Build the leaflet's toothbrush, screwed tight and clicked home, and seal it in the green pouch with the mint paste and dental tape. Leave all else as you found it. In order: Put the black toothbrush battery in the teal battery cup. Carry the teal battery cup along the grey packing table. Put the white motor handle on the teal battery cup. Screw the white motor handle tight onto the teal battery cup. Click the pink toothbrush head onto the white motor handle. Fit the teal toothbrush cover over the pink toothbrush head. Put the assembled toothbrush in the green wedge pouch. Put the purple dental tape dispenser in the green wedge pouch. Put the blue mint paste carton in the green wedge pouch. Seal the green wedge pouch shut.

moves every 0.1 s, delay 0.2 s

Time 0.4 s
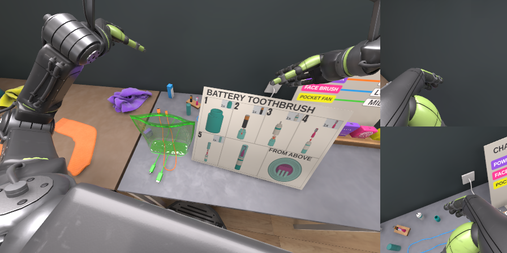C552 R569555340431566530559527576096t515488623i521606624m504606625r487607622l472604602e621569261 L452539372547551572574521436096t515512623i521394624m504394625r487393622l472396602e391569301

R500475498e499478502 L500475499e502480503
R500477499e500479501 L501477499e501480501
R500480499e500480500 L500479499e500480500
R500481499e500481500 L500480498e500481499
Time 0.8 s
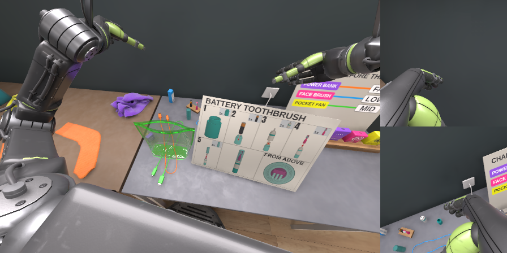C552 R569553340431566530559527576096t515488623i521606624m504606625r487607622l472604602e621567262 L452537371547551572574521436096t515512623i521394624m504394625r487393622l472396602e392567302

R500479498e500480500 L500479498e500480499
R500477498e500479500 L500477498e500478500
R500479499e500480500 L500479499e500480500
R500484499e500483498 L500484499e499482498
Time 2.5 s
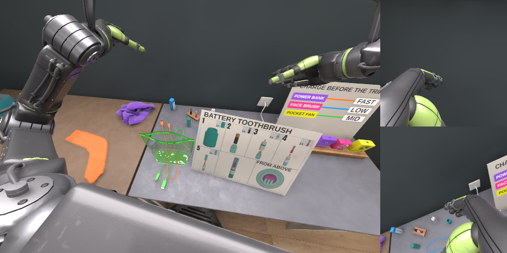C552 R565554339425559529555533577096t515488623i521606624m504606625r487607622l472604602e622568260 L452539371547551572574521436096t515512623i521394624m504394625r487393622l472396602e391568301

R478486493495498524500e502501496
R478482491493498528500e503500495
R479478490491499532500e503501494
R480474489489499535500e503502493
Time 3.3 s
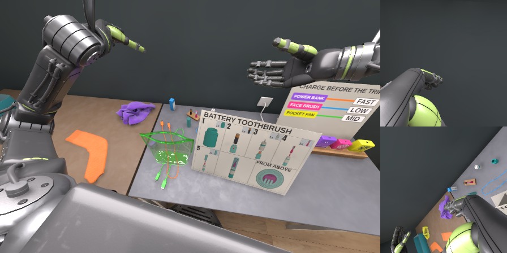C552 R547536333403490522507576565096t515488623i521606624m504606625r487607622l472604602e624569255 L452539371547551572574521436096t515512623i521394624m504394625r487393622l472396602e391568301

R511463498472498547500e503502492
R518465503469498549500e503501492
R526470508467497550500e504501490
R532476513466497551500e504501490
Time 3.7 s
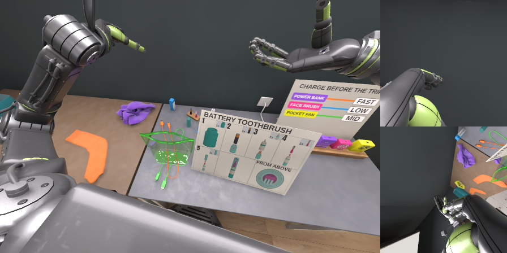C552 R550516333434435539442576529096t515488623i521606624m504606625r487607622l472604602e626569252 L452539371547551572574521436096t515512623i521394624m504394625r487393622l472396602e391568301

R536483516466497552500e503502491
R536491517466496551500e502502493
R532498517467496549500e502500495
R525505514469497546500
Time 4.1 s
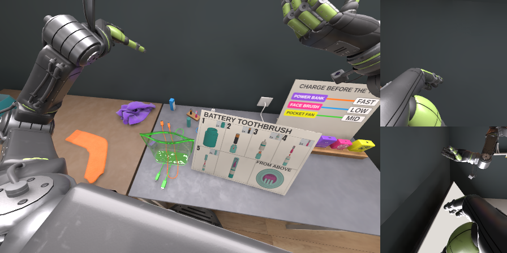C552 R564507340481431570404527502096t515488623i521606624m504606625r487607622l472604602e628569247 L452539371547551572574521436096t515512623i521394624m504394625r487393622l472396602e391568301

R516512511470498542500
R508519509471499537500e500497501
R503526506471500533500
R498534503470501529500
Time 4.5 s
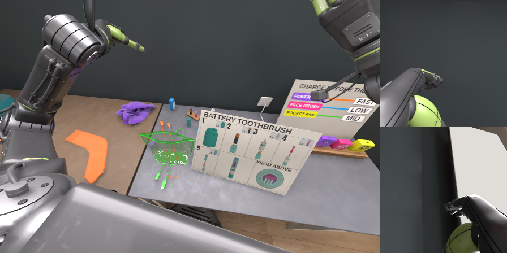C552 R577512348516478596413451504096t515488623i521606624m504606625r487607622l472604602e629567245 L452539371547551572574521436096t515512623i521394624m504394625r487393622l472396602e391568301

R496538498470501526500
R493542494470502523500
R491542490471502519500
R489542486472502516500
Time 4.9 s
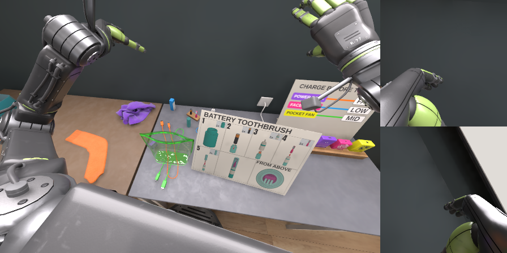C552 R577528349517524596438428529096t515488623i521606624m504606625r487607622l472604602e629566245 L452539371547551572574521436096t515512623i521394624m504394625r487393622l472396602e391568301

R489540482473502513500
R490536480475503510500
R492532479478503508500
R492527480481502506500
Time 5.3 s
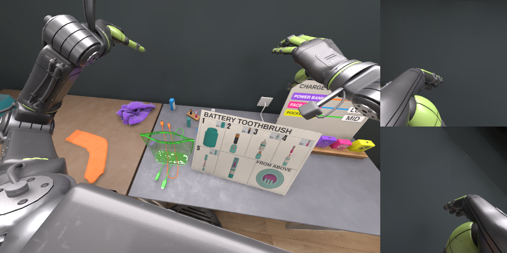C552 R571551342508569572460436565096t515488623i521606624m504606625r487607622l472604602e630564245 L452539371547551572574521436096t515512623i521394624m504394625r487393622l472396602e391568301

R494522481484502505500
R495518483487501503500
R497513487490501502500
R498507491493501501500
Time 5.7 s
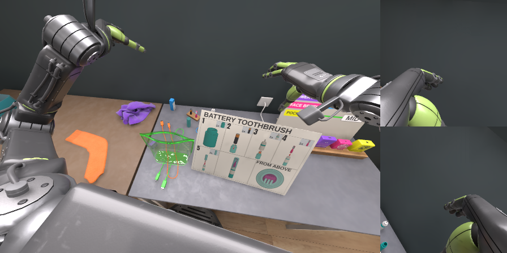C552 R568562334503585553467451581096t515488623i521606624m504606625r487607622l472604602e630563245 L452539371547551572574521436096t515512623i521394624m504394625r487393622l472396602e391568301

R499503495
R500501498499500500500
hold
hold
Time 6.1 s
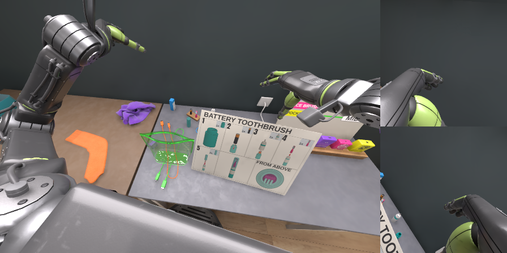C552 R567567329502590543469460586096t515488623i521606624m504606625r487607622l472604602e630563245 L452539371547551572574521436096t515512623i521394624m504394625r487393622l472396602e391568301

R500498498
hold
hold
Li501500500r500505501
Lm501500500r500528499l501515506
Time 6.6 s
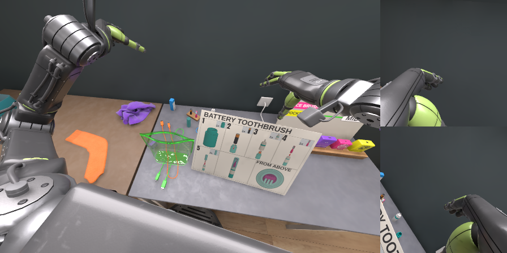C552 R567567329502590543469460586096t515488623i521606624m504606625r487607622l472604602e630563245 L452539371547551572574521436096t515512623i521394624m504394625r487393622l472396602e391568301

Li502500500m502500500r501560478l505546502
Lr502559452l507564478
Lr504536447l506548454
R500499499 Ll503521458
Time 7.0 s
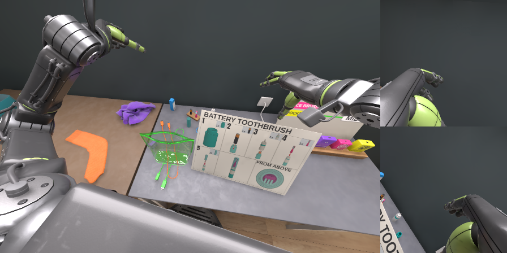C552 R567567329502590543469460586096t515488623i521606624m504606625r487607622l472604602e630563245 L452539371547551572574521436096t515512623i523395624m505394625r486439612l474427609e391568301

Ll500500478
Lr500499497l500499493
Ll500499497
Ri501500500r500495501 Ll501500498
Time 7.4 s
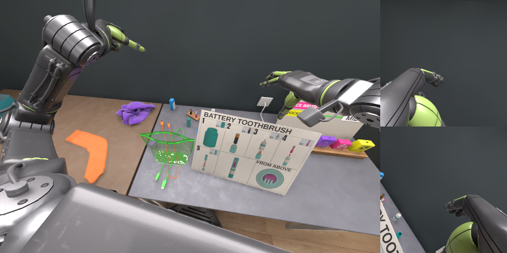C552 R567567329502590543469460586096t515488623i521606624m504606625r487607622l472604602e630563245 L452539371547551572574521436096t515512623i523394624m506394625r490460566l478461561e391568301

Rm501500500r500472499l501485506
Ri502500500m502500500r501440477l505454502
Rr502441452l507436478
Rr504465447l506452454
Rr502491466
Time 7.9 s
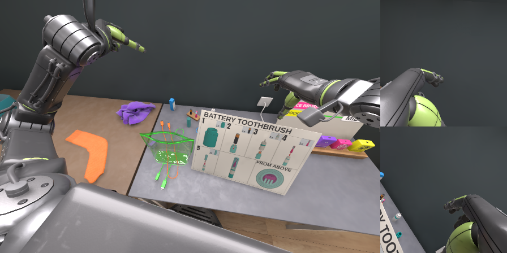C552 R567567329502590543469460586096t515488623i522606624m505606625r486575619l473586609e630563245 L452539371547551572574521436096t515512623i523394624m506394625r490459566l479461560e391568301

Rl501499479
Rr500500498l500502494
Rr500500499l500501497 B499500497
B495499485
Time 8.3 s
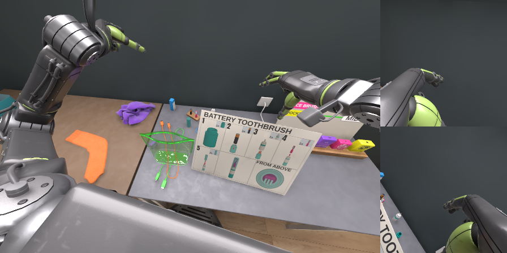C552 R567567329502590543469460586096t515488623i523606624m506606625r490540567l479538563e630563245 L452539371547551572574521436096t515512623i523394624m506394625r490459566l479461560e391568301

Rl501500498 B488497467
B483496451
B481495444
B481495445
